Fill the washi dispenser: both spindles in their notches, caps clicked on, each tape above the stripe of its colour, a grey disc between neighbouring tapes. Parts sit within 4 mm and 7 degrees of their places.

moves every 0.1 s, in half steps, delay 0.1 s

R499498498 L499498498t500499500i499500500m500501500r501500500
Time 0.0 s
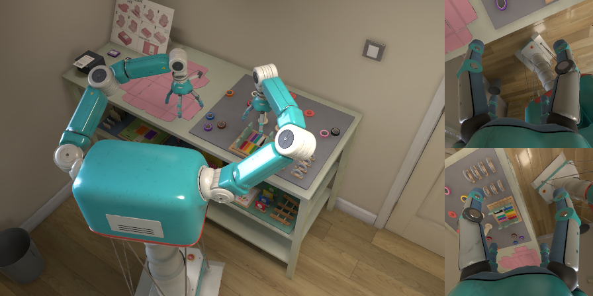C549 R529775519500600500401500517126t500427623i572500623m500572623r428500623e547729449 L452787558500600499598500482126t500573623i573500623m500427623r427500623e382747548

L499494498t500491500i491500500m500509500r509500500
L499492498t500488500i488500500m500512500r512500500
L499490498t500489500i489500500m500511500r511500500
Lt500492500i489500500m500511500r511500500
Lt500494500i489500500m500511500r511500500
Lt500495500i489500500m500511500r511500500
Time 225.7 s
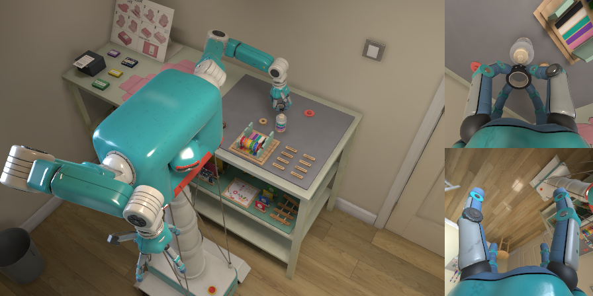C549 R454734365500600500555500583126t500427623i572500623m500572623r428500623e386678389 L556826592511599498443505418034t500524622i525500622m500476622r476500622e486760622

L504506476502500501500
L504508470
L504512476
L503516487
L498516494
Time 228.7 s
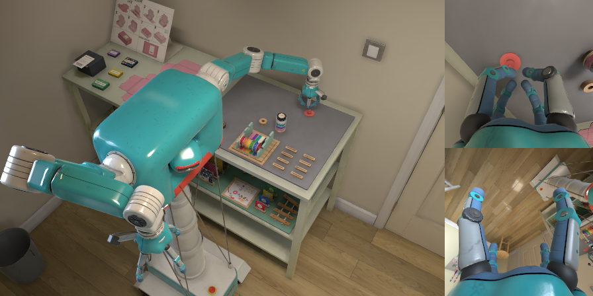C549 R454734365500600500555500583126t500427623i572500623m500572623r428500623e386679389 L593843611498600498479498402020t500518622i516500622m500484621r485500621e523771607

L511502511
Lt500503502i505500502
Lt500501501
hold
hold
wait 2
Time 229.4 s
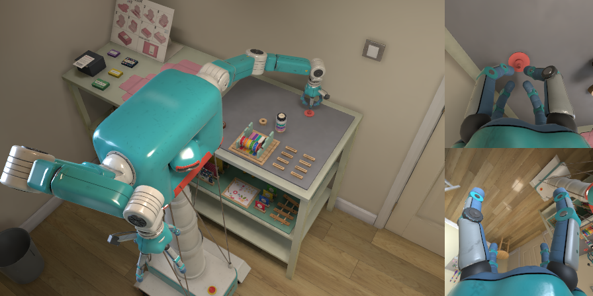C549 R454734365500600500555500583126t500427623i572500623m500572623r428500623e386679389 L596844613499600500481500402026t500520623i519500623m500481623r481500623e526772604

L500504500t500499500i499500500m500501500r501500500
L500512500t500496499i494500498m500506498r506500498
L500522500t500497500i497500500m500502500r503500500
L499528498t500498499i497500499m500502499r503500499
L499530498t500495498i493500497m500507497r507500497
L499526498t500496501i497500501m500503501r503500501
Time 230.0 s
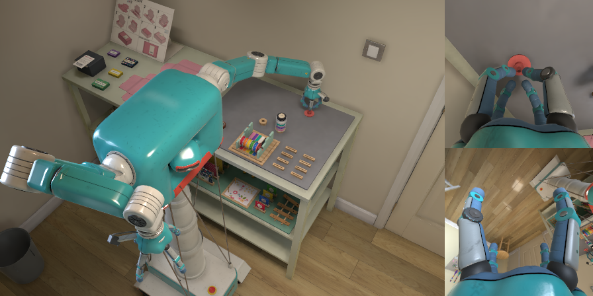C549 R454734365500600500555500583126t500427623i572500623m500572623r428500623e386679389 L596848613499600500481500402020t500517623i516500622m500483622r484500622e527774603

L500516500t500498502
L500508500t500498501i499500502m500500502r501500502
L498504501t500495500i496500501m500503501r504500501
L498500501t500494500i495500500m500504500r505500500
Lt500495500i494500500m500505500r505500500
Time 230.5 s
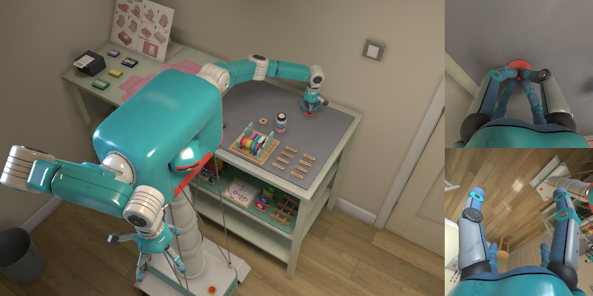C549 R454734365500600500555500583126t500427623i572500623m500572623r428500623e386679389 L596853613500600500481500402011t500512623i512500623m500487623r488500623e528777601

Lt500495500i494500500m500505500r506500500
L500496500t500498499i497500499m500502499r502500499
L500488500t500494496i491500494m500508495r509500494
L498476499t500490494i485500490m500514491r515500490
L488458493501504502500t500488493i482500489m500517490r517500489
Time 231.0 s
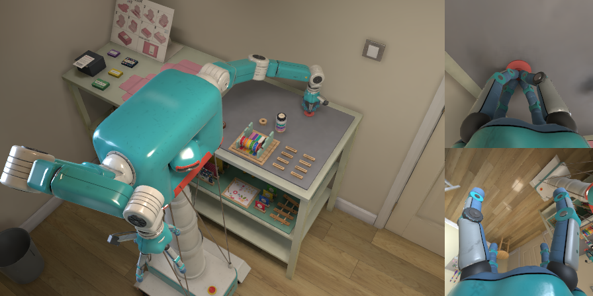C549 R454734365500600500555500583126t500427623i572500623m500572623r428500623e386679389 L596852612499600500481500402004t500508624i509500624m500490623r491500624e528776601

L476444482501508504500t500490494i483500489m500517490e474474532
L458434468500514508500e467468538
L443434460497518513500
L436432456497522511500
L431434455498524507500
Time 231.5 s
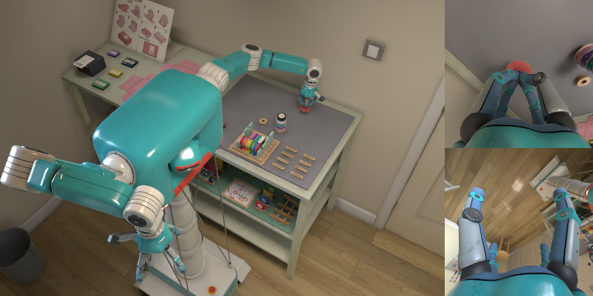C549 R454734365500600500555500583126t500427623i572500623m500572623r428500623e386679389 L587838606494600500472499404002t500506622i507500623m500490623r493500623e520768610

L424438457497526503500e440460538
L416448461497526497500e429472534
L412462467498526492500e415482532
L414476474499522488500
L433488481499516490500
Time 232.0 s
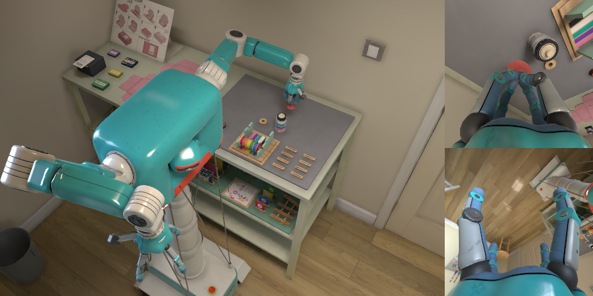C549 R454734365500600500555500583126t500427623i572500623m500572623r428500623e386678389 L567824595495600501450498413002t500506622i507500623m500490623r493500623e503758620

L456496490500510494500i484499490m500517489r516499490
L480498495499506498500t500492495i484499490r516499490
L493500498i484499490r516499490
Li484499490r516499491
Li484498490r516498491
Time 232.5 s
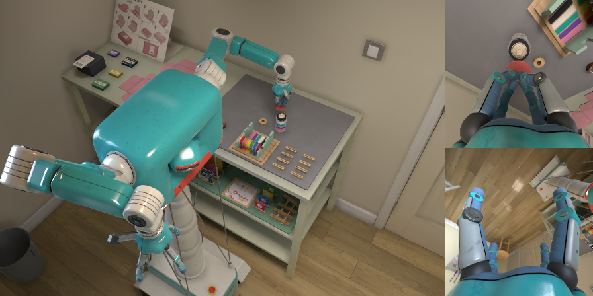C549 R454734365500600500555500583126t500427623i572500623m500572623r428500623e386678389 L556822593500600501443501418002t500506622i507500623m500490623r493500623e491758622

Li484498490r516498491
Li484498490r516498490
Li484498490r516498490
Li484498490r516498490
Li484498490r516498490
Li484498490r516498490
Li484498490r516498490
L501498496i484498490r516498490
L503502487i484498490r516498490
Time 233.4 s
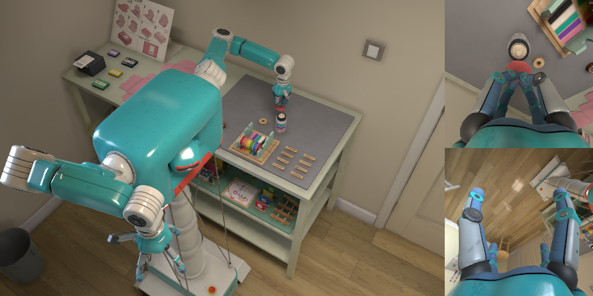C549 R454734365500600500555500583126t500427623i572500623m500572623r428500623e386679389 L556822593500600501443500418002t500506622i507500623m500490623r493500623e491758622

L503504474498500499500i484497490r516497490
L503506468i484497490m500518489r516497490
L505508472498500501500i484497490r516497490
L504510478i484497490r516497490
L501512487i484497490r516497490
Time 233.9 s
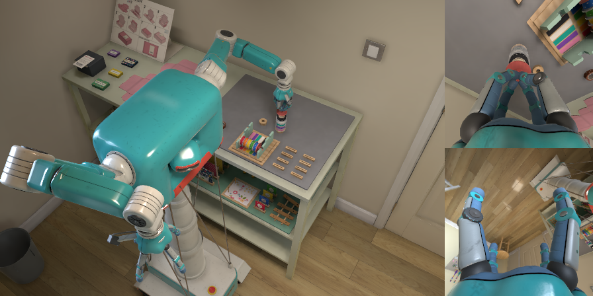C549 R454734365500600500555500583126t500427623i572500623m500572623r428500623e386679389 L557824586500600499443499418002t500506622i507500623m500490623r493500623e495759621

L498510494i484497490r516497490
Li484497490r516497490
L501502502i484497490r516497490
Li484497490r516497490
Li484497490r516497490
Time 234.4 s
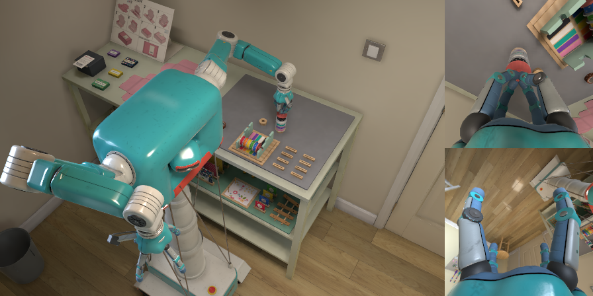C549 R454734365500600500555500583126t500427623i572500623m500572623r428500623e386679389 L557827585500600499443499418002t500506622i507500623m500490623r493500623e496760621

Lt500493496i484497490r516497490
Li484497490r516497490
Li484497490r516497490
L500504500i484497490r516497490
L500510500i484497490r516497490
L500512500i484497490r516497490
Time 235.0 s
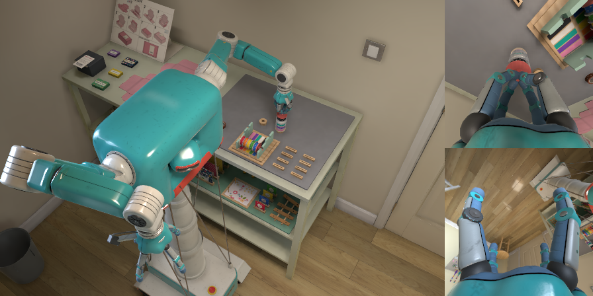C549 R454734365500600500555500583126t500427623i572500623m500572623r428500623e386679389 L557828585500600499443499418002t500506622i507500623m500490623r493500623e496760621

L498514501i484497490r516497490
L498518501i484497490r516497490
L499522502i485497490r516497490
L499524502t500491494i484500490m500516491
L499526502
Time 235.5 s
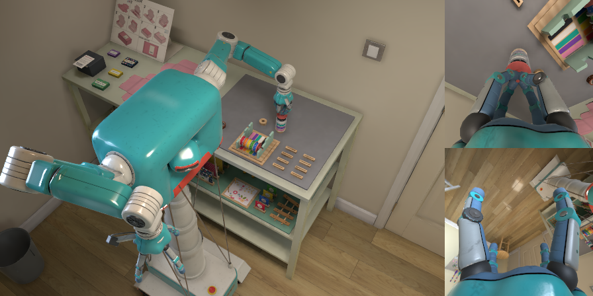C549 R453734364500600500555500583126t500427623i572500623m500572623r428500623e386678389 L557828584501600499442500418002t500506622i507500622m500490622r493500622e496761621

L501526502
L499526502
L501528502
hold
hold
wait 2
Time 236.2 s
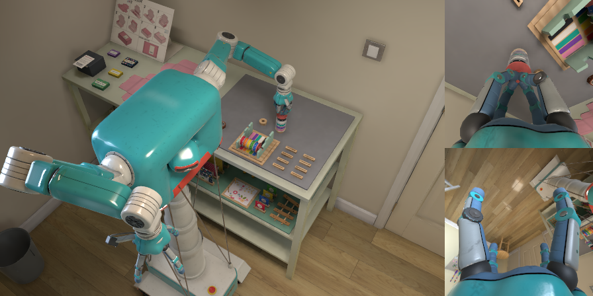C549 R453734364500600500555500583126t500427623i572500623m500572623r428500623e386679389 L557829584501600500442500418002t500505621i507500622m500490622r493500622e497761620

L499512502
L499500502t500493497i488500494m500512494r512500494
L501498502t500498499i496500498m500505498r504500498
L500498500t500501500i500500499m500500499r500500499
Lt500502499i502500499m500498499r498500499
